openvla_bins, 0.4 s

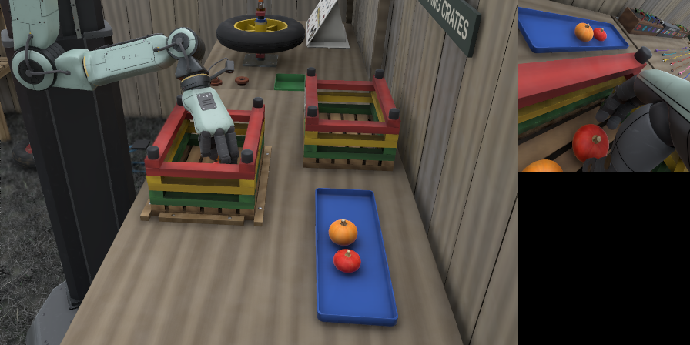R -89 -27 1130, 0 85 52, 42 47 -77, 54, tips 19 20 149, 31 92 150, 9 93 150, -13 51 67. Base. Camera 1483, 0 -86 -52

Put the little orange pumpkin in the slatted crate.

138 84 81 128 126 128 144 128 125 128 128 131 128 128 130 128 128 126 135 128 128 128
